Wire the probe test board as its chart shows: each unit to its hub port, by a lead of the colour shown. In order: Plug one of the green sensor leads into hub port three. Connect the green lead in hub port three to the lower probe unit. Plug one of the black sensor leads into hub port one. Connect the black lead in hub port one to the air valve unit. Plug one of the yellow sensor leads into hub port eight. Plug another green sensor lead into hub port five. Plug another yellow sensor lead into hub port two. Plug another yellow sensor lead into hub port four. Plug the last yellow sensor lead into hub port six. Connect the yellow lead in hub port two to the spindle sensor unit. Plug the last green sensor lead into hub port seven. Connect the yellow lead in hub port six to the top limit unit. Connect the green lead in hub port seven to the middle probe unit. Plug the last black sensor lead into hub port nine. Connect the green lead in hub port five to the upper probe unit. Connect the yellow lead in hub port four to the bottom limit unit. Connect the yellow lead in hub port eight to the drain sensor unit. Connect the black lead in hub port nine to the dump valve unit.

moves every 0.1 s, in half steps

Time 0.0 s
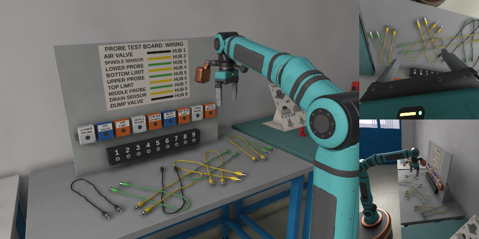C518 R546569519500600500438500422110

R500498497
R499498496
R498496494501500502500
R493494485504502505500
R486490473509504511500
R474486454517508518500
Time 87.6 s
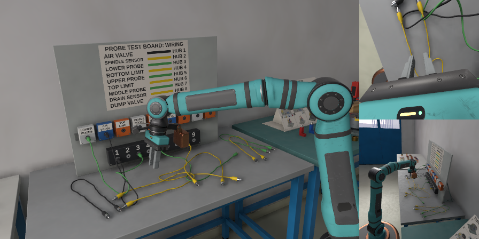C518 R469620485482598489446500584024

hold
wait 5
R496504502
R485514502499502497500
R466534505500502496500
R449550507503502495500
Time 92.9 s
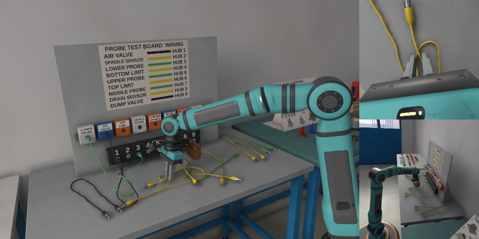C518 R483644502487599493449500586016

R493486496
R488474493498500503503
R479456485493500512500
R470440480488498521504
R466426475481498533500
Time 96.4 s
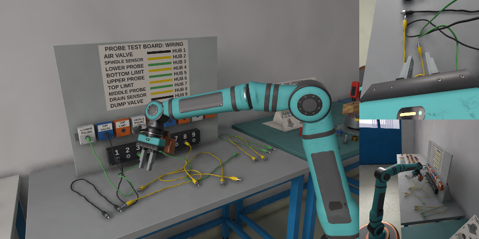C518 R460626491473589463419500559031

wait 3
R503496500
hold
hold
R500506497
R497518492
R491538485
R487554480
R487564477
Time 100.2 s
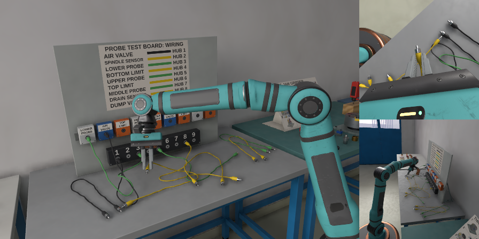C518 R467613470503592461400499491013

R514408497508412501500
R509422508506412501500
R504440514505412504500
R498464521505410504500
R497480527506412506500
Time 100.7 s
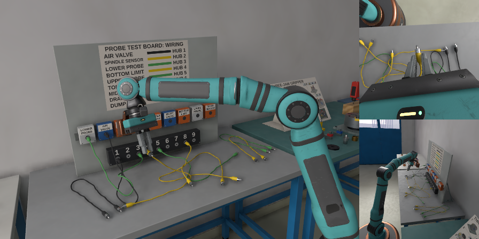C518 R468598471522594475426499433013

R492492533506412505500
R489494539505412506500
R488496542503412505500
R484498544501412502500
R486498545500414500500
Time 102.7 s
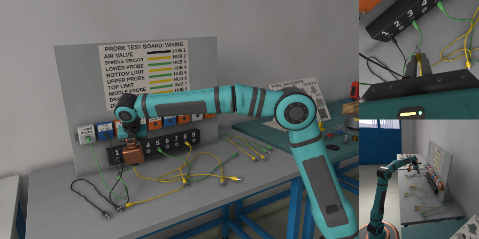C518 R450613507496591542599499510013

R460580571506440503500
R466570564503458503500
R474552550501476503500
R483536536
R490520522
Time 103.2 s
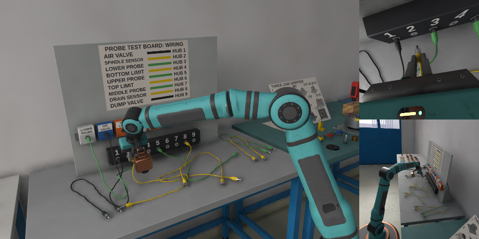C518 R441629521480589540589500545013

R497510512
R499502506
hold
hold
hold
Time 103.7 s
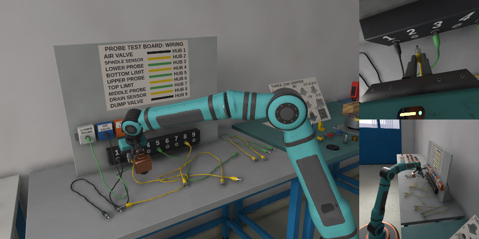C518 R440631523479589540589500545013

R501496507
R497496512500498500500
R493496521
R490498526
R490498526
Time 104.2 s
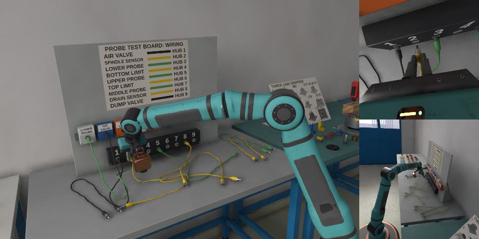C518 R439631526479589540589500546013

R492498523
R492496516
R496496513
hold
hold
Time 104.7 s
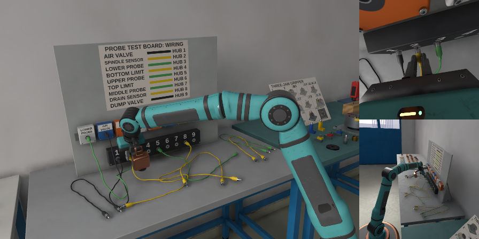C518 R437631529480590539589500546013

hold
R498496508
R496496513
R494496517504500502500
R493496519
hold
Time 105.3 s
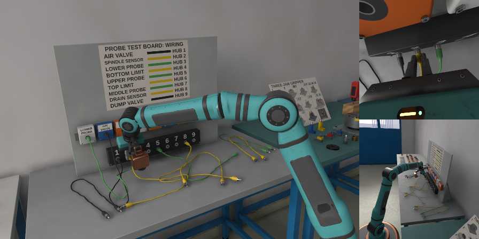C518 R437631530480590539589500546013

hold
hold
R500496504
R503496499
R504496497
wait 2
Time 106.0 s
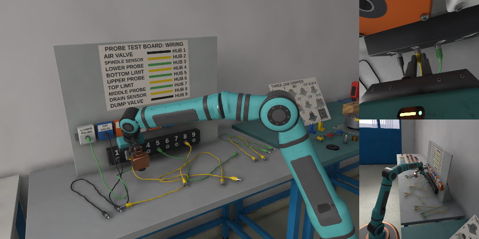C518 R437631530479589540589500546013

R504496502500500500520
hold
hold
hold
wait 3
R504494497
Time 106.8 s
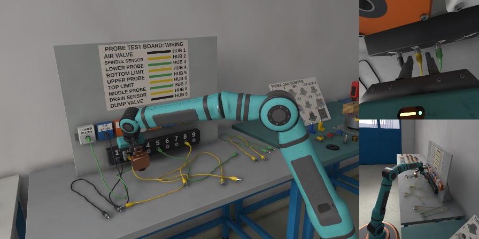C518 R437631530479589540589500546033

R509488491
R513480482500502500500
R523470466
R530458450499506502500
R546446435499514502500
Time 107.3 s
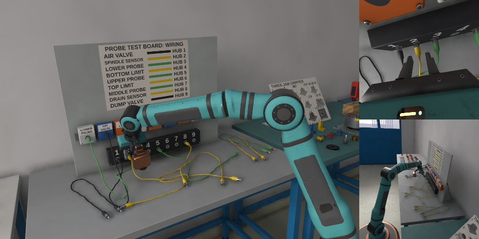C518 R440627525480589541590500545033

R558432426500526500500
R570420424498538499500
R577412425498550499500
R582404436496564499500
R583400448496574499500
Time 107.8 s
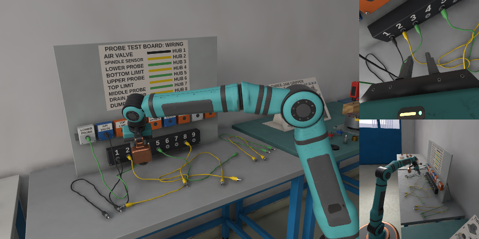C518 R452613511489589544597501523033

R583410462496584499500
R581428471496592500500
R582454477496598500500
R581474478496600501500
R581488478496602501500
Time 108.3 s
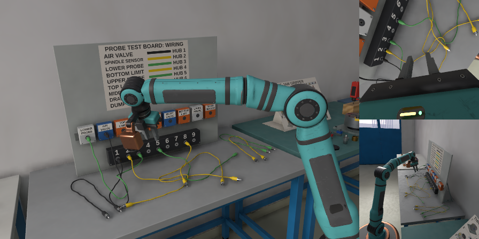C518 R470598502518591537589501454033

R580494476496604500500
R581498474496604501500
R579498473496604501500
R577498474498602503500
R576496473498602504500
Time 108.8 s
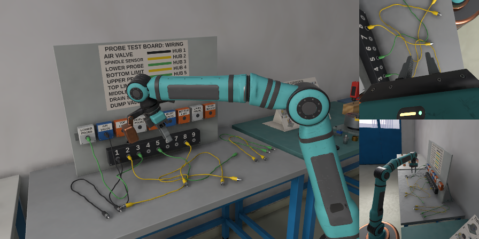C518 R486598497536592513533501406033

R574500472499602502500
R571506474498602502500
R570520473498600498500
R568540477497598496500
R560566483496594493500
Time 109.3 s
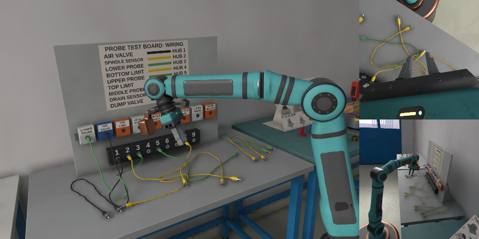C518 R501601491536592485461500408033

R550590495495588494500
R534600516494582494500
R519598536493572495500
R506582549496558496500
R497562550497542498500
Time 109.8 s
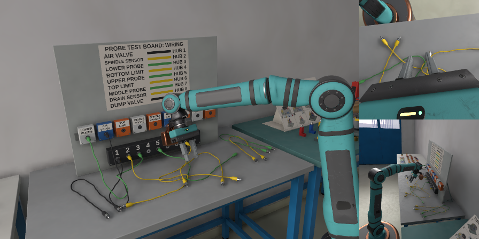C518 R507619494526590464419500441033

R495538537498526499500
R496518523
R499506511500506500500
hold
hold
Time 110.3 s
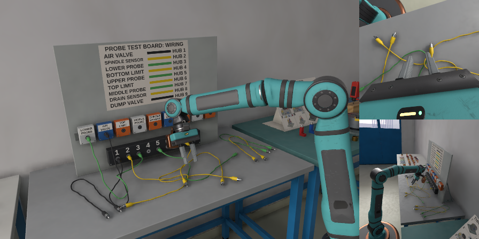C518 R506626500521589459411500455033

hold
R502498496
R500498491
R498498481
R490498473500502500500
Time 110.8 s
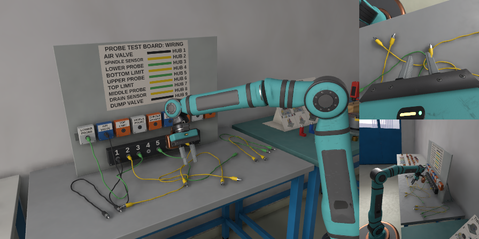C518 R506626499521589459411500455033

R478498476500506500500
R462498487500508500500
R455498502499508502500
R455498513499506502500
R468496515
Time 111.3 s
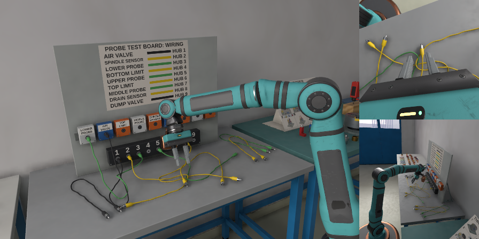C518 R498626497518589458409500459033

R482496512500504500500
hold
hold
R503498499
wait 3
R503506497
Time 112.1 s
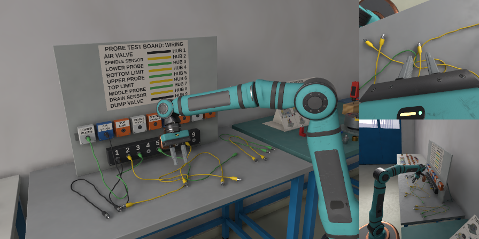C518 R496626498518589458408500461033

R504518491502502501495
R508538480502506501500
R511554472500510500496
R513562471500512500500
R511562474500510500500
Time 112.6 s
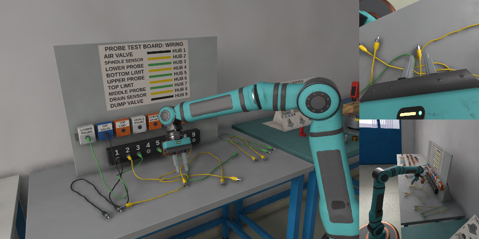C518 R497634495516589458406500465025

R508554482
R506544489499504502500
R504532495
R503520499
R502510501
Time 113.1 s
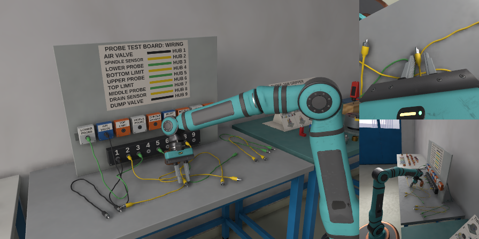C518 R498644492514589457405500468025

hold
hold
R502500501500500500475
hold
hold
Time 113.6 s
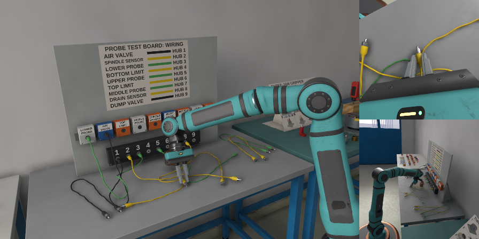C518 R498644492514589457405500468014

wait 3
R501498498
R502494499
R503482497502498501500
R504466493502494501500
R509442484502482501500
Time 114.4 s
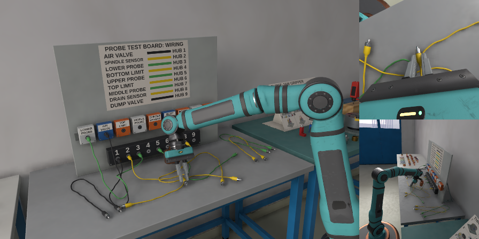C518 R499641492515589458406500466013

R515424473502470501500
R517408468502452501500
R517398468504436501500
R509392482503426504500
R499388497502420504500
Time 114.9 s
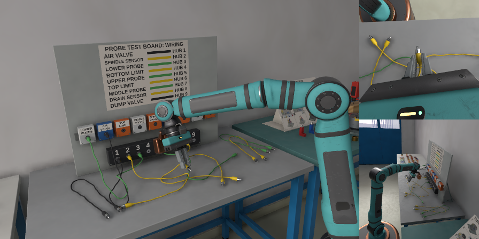C518 R501621486528591469427500432013

R490388515502418504500
R483392526504416504500
R479402534504416505500
R477414535502416503500
R476438539501416502500
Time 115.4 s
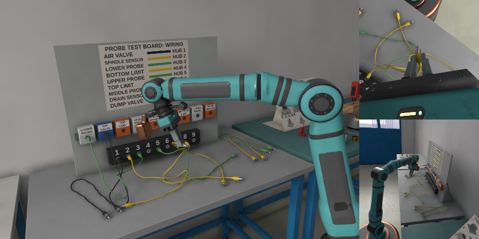C518 R497601492537592492480500402013

R474460539502418499500
R474480539502416500500
R474490537502416498500
R473494538502416498500
R472496539501416496500
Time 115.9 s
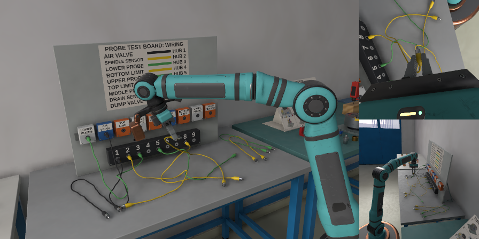C518 R491597500536592516540500408013

R470496539503416497500
R469498538504416497500
R469498537504416498500
R468498536503416500500
R467506534503416500500
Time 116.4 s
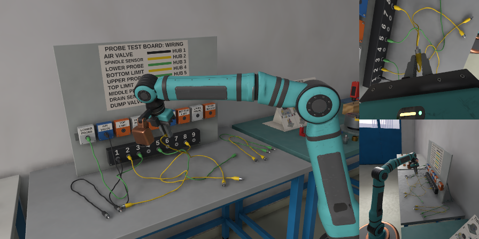C518 R483598508522591536585500448013

R466518535503416500500
R463540537504416500500
R462560539504418500500
R457580547504420501500
R454592555502422502500
